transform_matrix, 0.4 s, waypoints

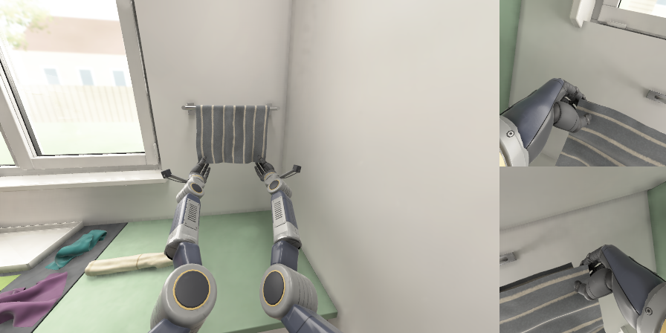R 869 -178 1194, 73 39 56, 68 -42 -60, 19, tips 15 31 124, 21 64 125, 4 66 125, -12 64 122, -28 66 109. L 869 85 1199, 74 -38 55, -67 -42 61, 17, tips 16 -33 124, 21 -63 125, 4 -66 125, -13 -64 122, -27 -66 109. Base. Head -9 17. Camera 128 -14 1397, 94 -14 -30, -15 -99 0
right matrix: -0.001 0.679 0.734 0.869 -0.819 -0.422 0.389 -0.178 0.574 -0.601 0.556 1.194; gripper: 0.019; thumb: 0.015 0.031 0.124; index: 0.021 0.064 0.125; middle: 0.004 0.066 0.125; ring: -0.012 0.064 0.122; little: -0.028 0.066 0.109
left matrix: -0.001 -0.674 0.739 0.869 0.821 -0.422 -0.384 0.085 0.571 0.606 0.553 1.199; gripper: 0.017; thumb: 0.016 -0.033 0.124; index: 0.021 -0.063 0.125; middle: 0.004 -0.066 0.125; ring: -0.013 -0.064 0.122; little: -0.027 -0.066 0.109
base: 0.000 0.000 0.000
head: -0.149 0.302

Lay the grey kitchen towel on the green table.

right matrix: -0.001 0.679 0.734 0.869 -0.819 -0.422 0.389 -0.177 0.574 -0.601 0.556 1.195; gripper: 0.013; thumb: 0.016 0.036 0.123; index: 0.021 0.061 0.125; middle: 0.004 0.064 0.125; ring: -0.012 0.060 0.122; little: -0.028 0.062 0.109
left gripper: 0.015; thumb: 0.015 -0.032 0.124; index: 0.021 -0.062 0.125; middle: 0.004 -0.064 0.125; ring: -0.013 -0.062 0.122; little: -0.028 -0.063 0.109
head: -0.148 0.304
